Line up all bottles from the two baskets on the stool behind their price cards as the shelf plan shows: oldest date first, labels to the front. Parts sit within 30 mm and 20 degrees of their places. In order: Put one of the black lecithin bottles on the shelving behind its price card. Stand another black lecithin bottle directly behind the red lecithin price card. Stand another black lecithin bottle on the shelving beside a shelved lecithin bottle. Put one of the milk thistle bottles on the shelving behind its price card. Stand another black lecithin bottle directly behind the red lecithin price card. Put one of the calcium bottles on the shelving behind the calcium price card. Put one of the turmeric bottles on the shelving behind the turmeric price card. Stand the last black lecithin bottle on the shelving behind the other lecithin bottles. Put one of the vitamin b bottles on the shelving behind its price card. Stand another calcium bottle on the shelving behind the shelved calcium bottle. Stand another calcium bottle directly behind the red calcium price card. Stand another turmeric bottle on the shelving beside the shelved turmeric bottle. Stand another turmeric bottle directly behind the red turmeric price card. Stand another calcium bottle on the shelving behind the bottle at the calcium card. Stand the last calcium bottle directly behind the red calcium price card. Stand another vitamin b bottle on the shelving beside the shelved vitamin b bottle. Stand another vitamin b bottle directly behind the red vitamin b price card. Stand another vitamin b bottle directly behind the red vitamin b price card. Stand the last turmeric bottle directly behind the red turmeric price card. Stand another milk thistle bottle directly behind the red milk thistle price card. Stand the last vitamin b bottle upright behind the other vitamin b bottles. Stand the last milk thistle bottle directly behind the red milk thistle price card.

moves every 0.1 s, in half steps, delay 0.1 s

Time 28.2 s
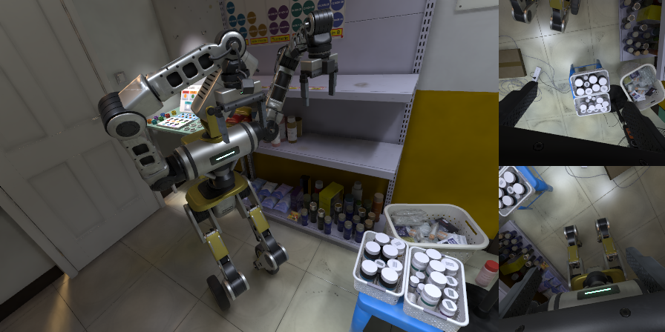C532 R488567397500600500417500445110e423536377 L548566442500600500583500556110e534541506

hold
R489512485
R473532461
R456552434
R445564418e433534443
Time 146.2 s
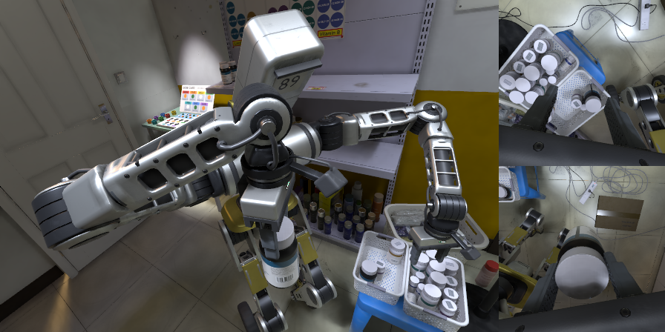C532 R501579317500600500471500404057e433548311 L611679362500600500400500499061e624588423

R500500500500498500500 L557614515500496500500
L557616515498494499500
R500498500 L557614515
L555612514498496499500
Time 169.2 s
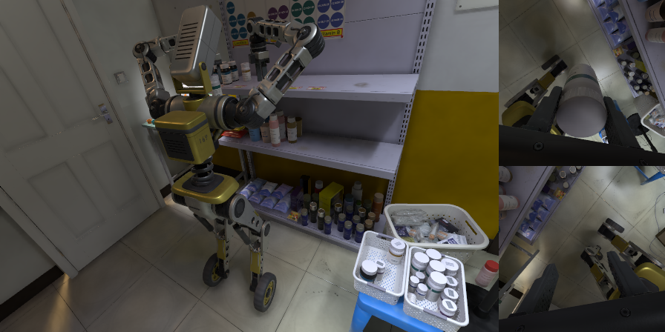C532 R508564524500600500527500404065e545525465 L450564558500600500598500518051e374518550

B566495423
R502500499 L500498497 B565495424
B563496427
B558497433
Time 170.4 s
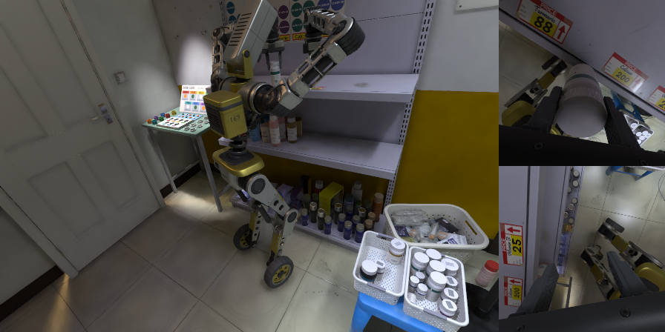C532 R563564528500600500483500401065e572525458 L524564584500600500597500474051e458518611

hold
R500502500
hold
hold
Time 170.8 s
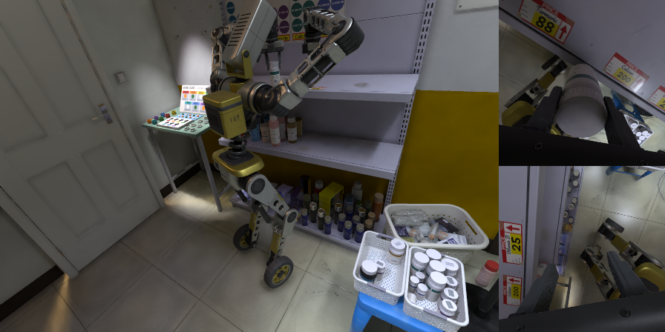C532 R562564528500600500483500401065e572525458 L523564584500600500597500474051e457518611

hold
hold
L523498520500462500500
L547496541500426500500
L562496551500408500500
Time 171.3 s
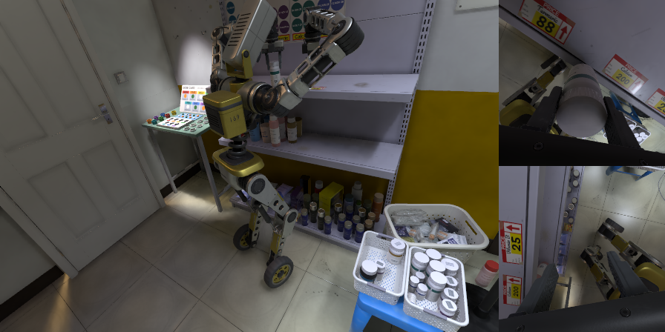C532 R562564528500600500483500401065e572525458 L525564585500600500599500485051e458517610

L564498555500402500500
L563496554500400500500e548500486
L563498554501400498500e551504486
L563500554501400498500
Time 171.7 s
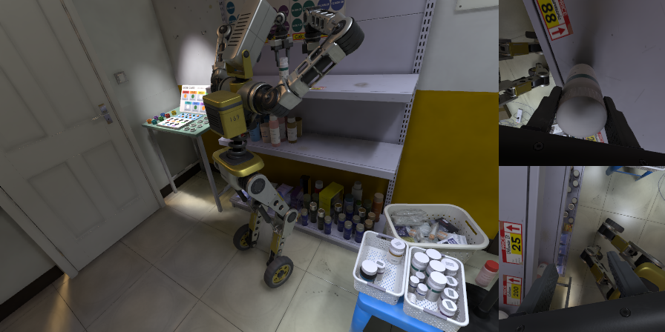C532 R562564528500600500483500401065e572524458 L540563598499600500580501561051e470516606

L564504552501408498500
L562514551500440500500
L559524549500476500500
L540530534
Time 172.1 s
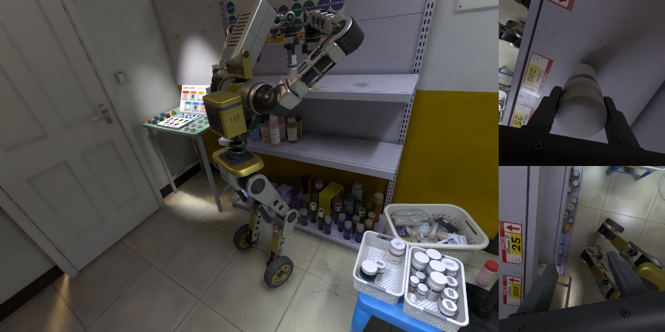C532 R562564528500600500483500401065e572525458 L551564609500600500538500593051e480518603

L518528517501500498500
L504514505
hold
hold
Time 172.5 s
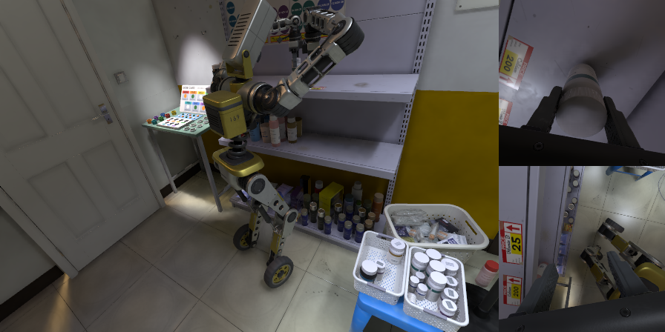C532 R562564528500600500483500401065e572525458 L557570614500600500535500594051e485522604

L501500498
hold
hold
L499502497
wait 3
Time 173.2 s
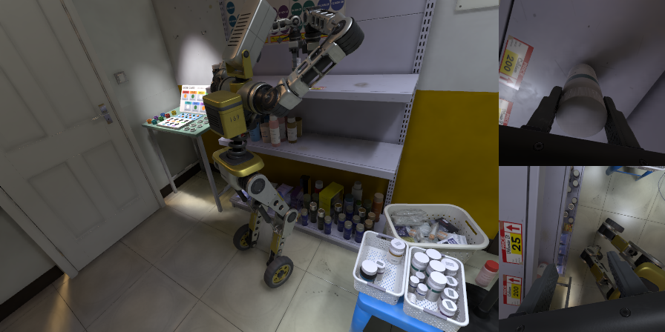C532 R562564528500600500483500401065e572525458 L557570613500600500535500594051e485522604

L500502500500500500510
L500502500500500500506
hold
hold
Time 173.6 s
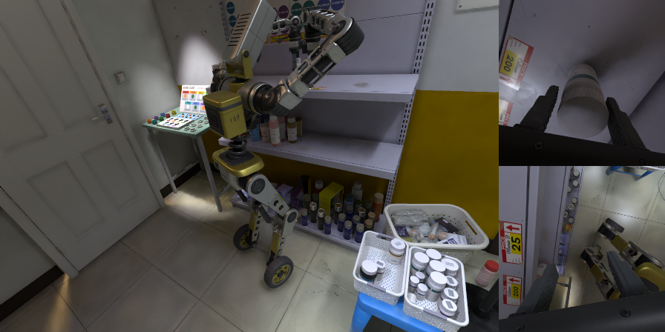C532 R562564528500600500483500401065e572525458 L557570613500600500535500594057e485522604

L498482499
L498450499499500502500
L491426492499508502500
L481418482500524500500
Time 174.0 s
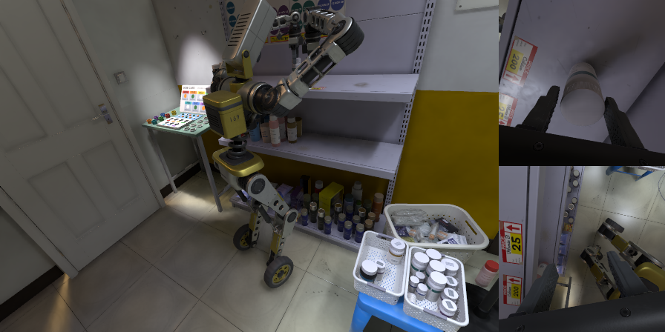C532 R562564528500600500483500401065e572525458 L556561613500600500537501593057e486521602

L467430471500538500500
L453454459500548500500
L438484449500558500500
L426512438500568500500e418480525
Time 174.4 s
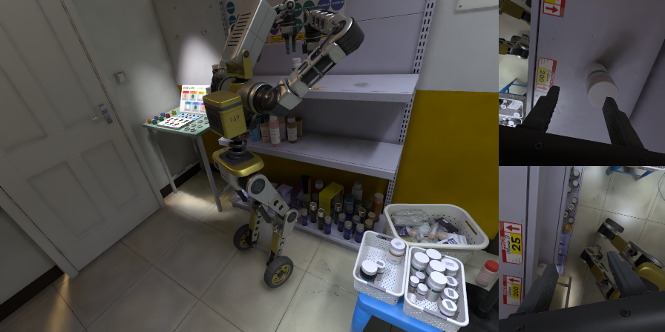C532 R562564528500600500483500401065e572525458 L547551604500600500567500574057e477515602

L419532431500576500500e418492529
L417546430499578502500e426506535
L424552434499574502500e441514535
L432550443497568501500e453516531
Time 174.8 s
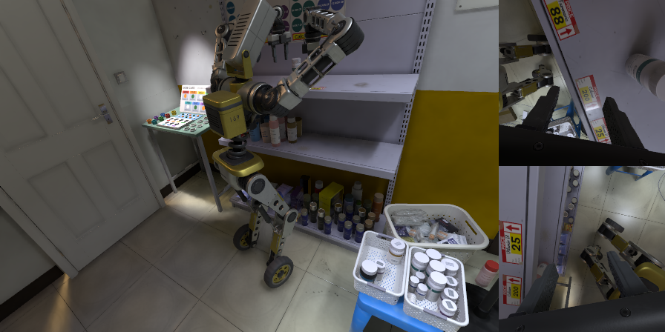C532 R562564528500600500483500401065e572525458 L530559589500600501596500528057e461516608

L451538458497550501500
L477518480499524502500
hold
hold
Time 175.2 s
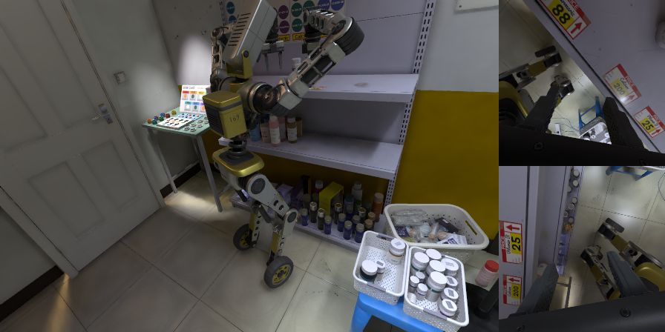C532 R562564528500600500483500401065e572524458 L523564584500600500600500505057e457517611

hold
hold
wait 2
L499500502
hold
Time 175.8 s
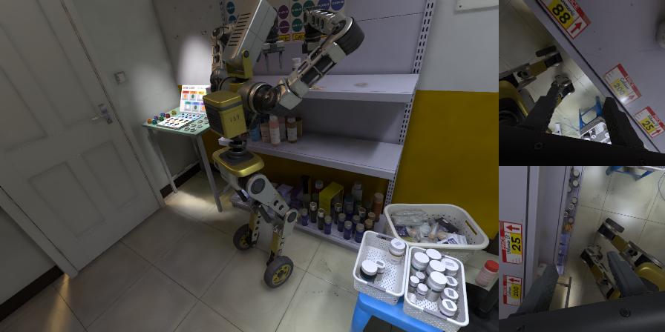C532 R562564528500600500483500401065e572524458 L524564584499600500600501505057e457517611

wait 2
B499500499
B494500494
B485500484
B474501471
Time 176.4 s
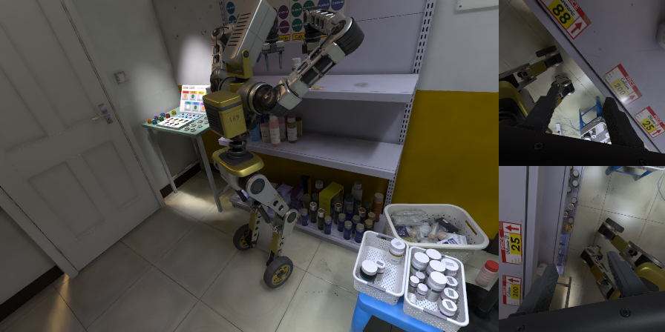C532 R561565527500600500482500402065e569524455 L523564583499600500600501504057e457517610

L499498494 B464501459
R498498496 B454502449
B447503440
B440504433
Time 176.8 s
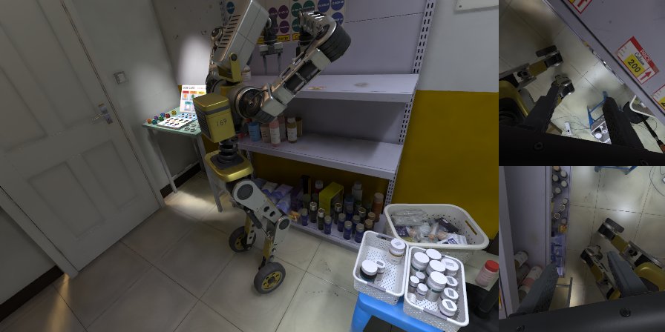C532 R549565506500600500470500405065e544525432 L519564566499600500600501491057e457517601

B436504428
R498500499 B433504425
B432505423
L500500500 B433505424
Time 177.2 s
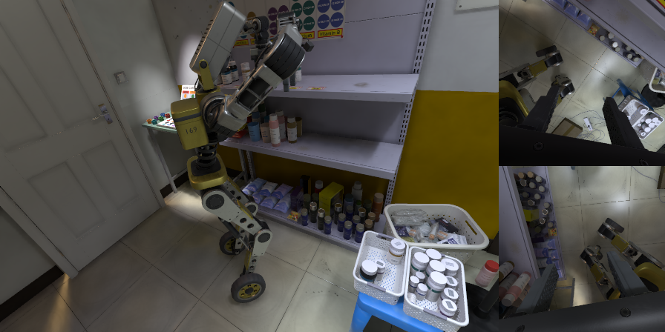C532 R522564476500600500450500414065e501525404 L506564541499600500595501470057e453517589

B436505427
B440504432
B446503438
B453502447
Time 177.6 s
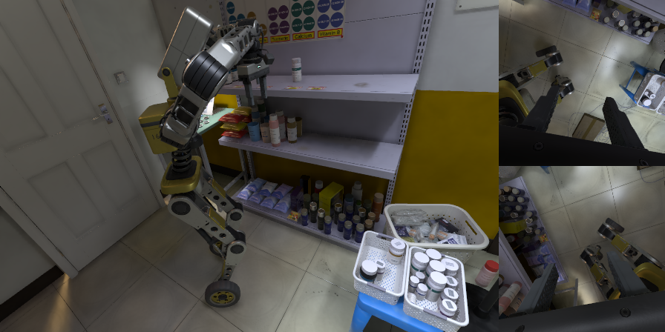C532 R490564453500600500433500426065e456525388 L488564521499600500587501450057e447517578

B462502457
L502502504 B472501468
B483501480
R504502502 B493500491
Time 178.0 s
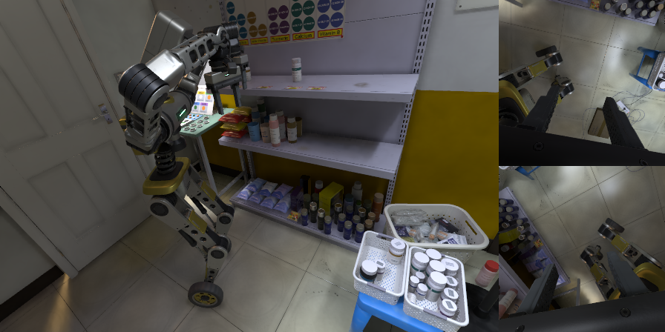C532 R471564444500600500424500435065e433525383 L477564511500600500580501440057e443517574

B503500496
R504500502 B512500494
B521500488
B529499483
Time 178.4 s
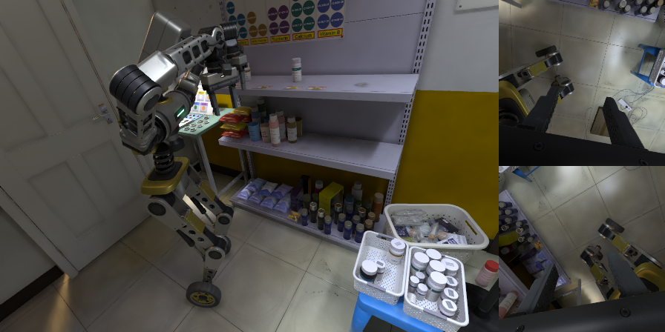C532 R473564442500600500423500436065e435524383 L480564510500600500579501439057e450517573

L502500500 B537499478
B544499474
B550499470
B556498467
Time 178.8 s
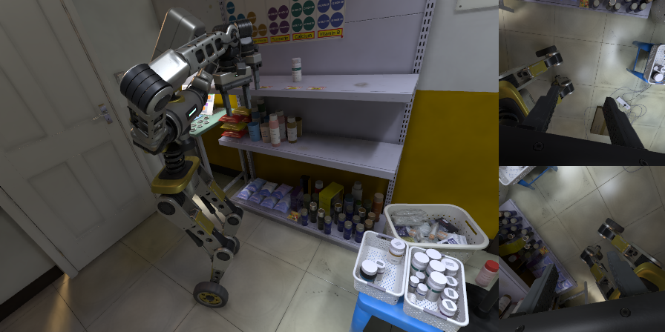C532 R486564435500600500419500442065e446524377 L498564501500600500574501433057e474517566

R500502498 L502500498 B561498464
B565497461
B568497459
B570497458
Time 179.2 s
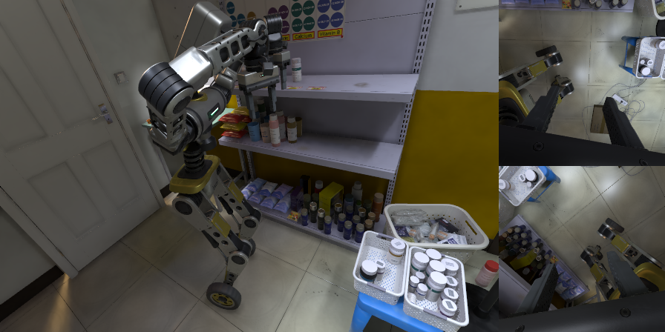C532 R506564420500600500413500451065e460525367 L526564485499600500567501425057e510517551

B571498458
B571498458
B570497459
B568497460
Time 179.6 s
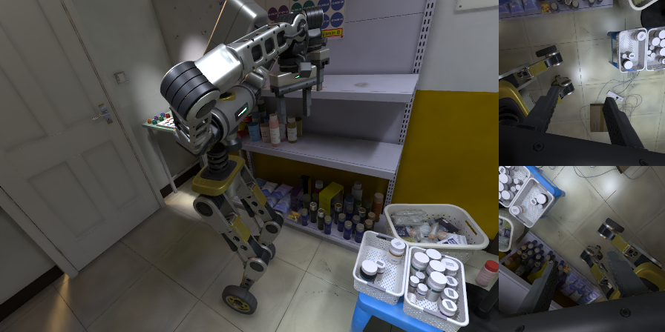C532 R528564401500600500407500463065e475525354 L555564463499600500557501418057e548517531

B565498462
B560498464
B555498467
B549499471
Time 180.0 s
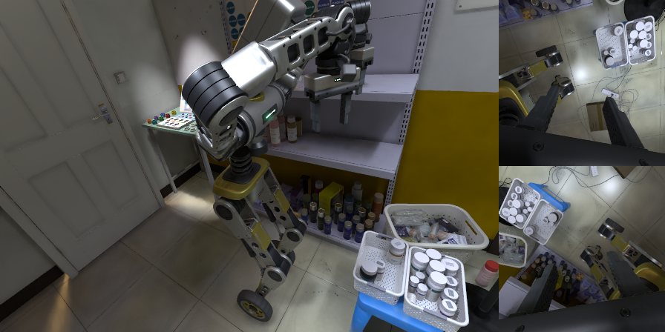C532 R545565382500600500404500473065e486525342 L579564440499600501547501412057e578517509

B543499475
B535499479
B527499484
R498498501 L497500502 B519500489
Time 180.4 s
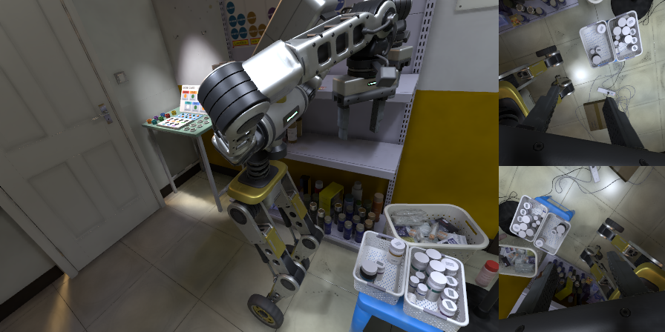C532 R553565370500600500402500479065e492525335 L591564426499600501541501409057e592517497

R500498503 B511500494
hold
hold
hold
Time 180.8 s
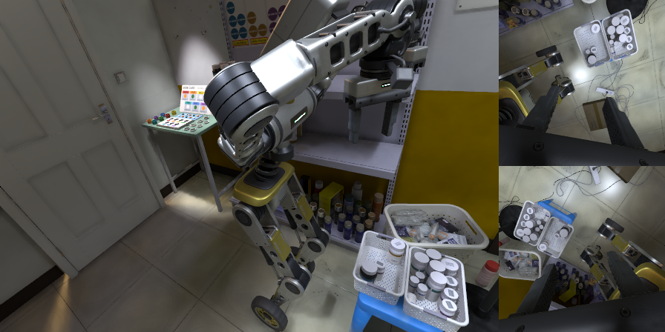C532 R556564366500600500402500482065e494525332 L595564421499600501539501408057e598517492

hold
hold
R500504500 L500504500
R500514500e500514500 L500514500e500514500
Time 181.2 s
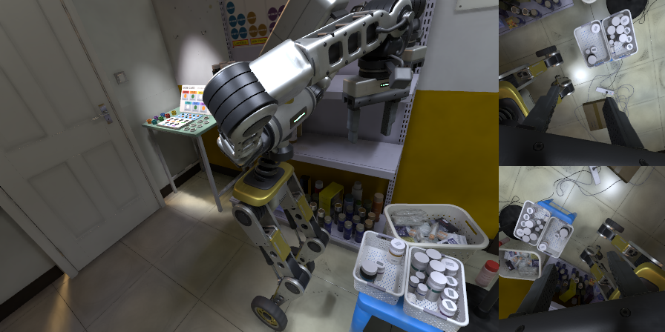C532 R556564366500600500402500482065e494525332 L595564421500600501539501408057e597517493

R500530500e500532500 L500530500e500532500
R500544500e500544500 L500544500e500544500
R500552500e500548497 L500552500e503546500
R500550500e500546497 L500550500e503544500
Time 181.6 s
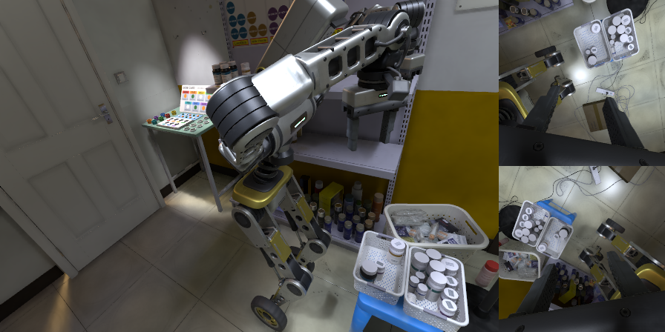C532 R556572366500600500402500482065e494533332 L595572421500600501539501408057e598526493

R500544500e500542500 L500546500e500542500
R500544500e500542500 L500544500e500542500
R500542500e500542500 L500540500e500542500
R500538500e500540500 L500538500e500542500
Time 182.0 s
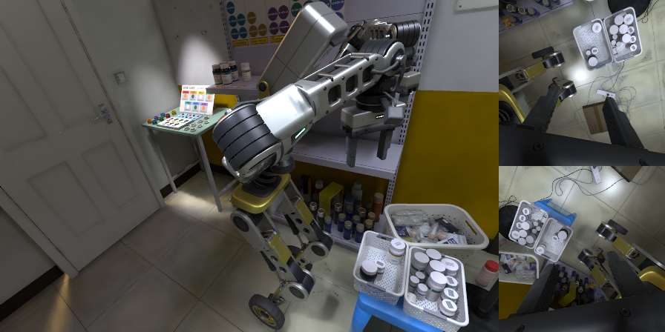C532 R556582366500600500402500482065e494542332 L595582421500600501539501408057e598535493

R500528500e500536503 L500528500e497538500
R500514500e501522504 L500514500e496524498
hold
hold
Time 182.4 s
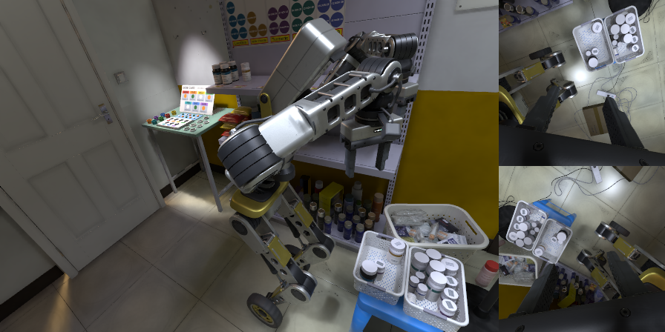C532 R556587366500600500402500482065e494547332 L595587421500600501539501408057e597540492

hold
hold
L502540496500504500497
L505582489500508500500
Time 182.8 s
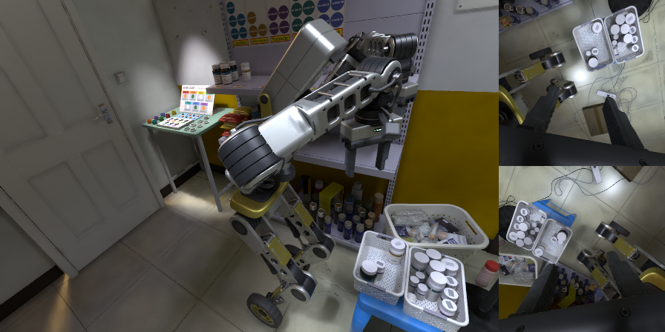C532 R556587366500600500402500482065e494547332 L595587421500600500539500408056e598541492

L508612484500512500500
L508624484500512500500
L507632483500514500500e532532469
L507634483498514501500e531534460
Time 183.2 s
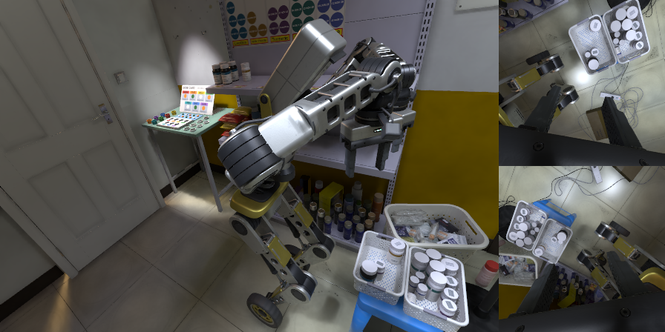C532 R556587366500600500402500482065e494547332 L596608418500600501532501405054e604546489

L507634483497514500500
R500500500 L507632483499514498500
L507632483500514500500
L509632481498512501500e536576447
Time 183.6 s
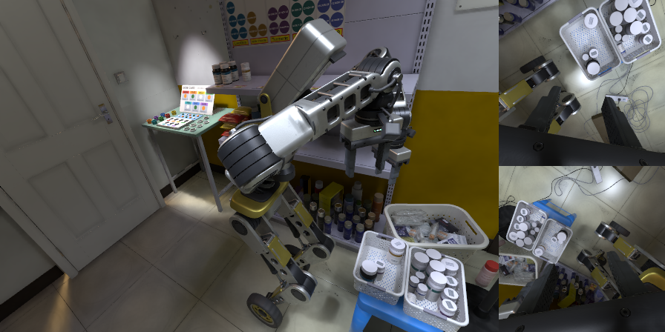C532 R556587366500600500402500482065e494547332 L598641414500600501521501402054e612557476

L509634481497512500500e536592454
L509634481499514498500e532602459
L509632481499514498500e525612462
L510632480499514498500e515606467
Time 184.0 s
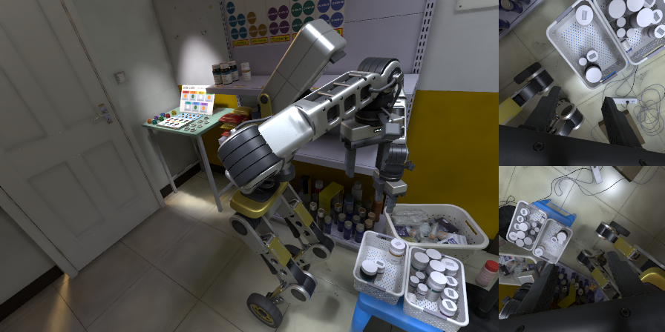C532 R556587366500600500402500482065e494547332 L599669410499600501511501401054e619579467

L510634480499514498500e508614470
L510634480499512498500e496610471
L509634481499512498500
L511630482499514498500e477608472
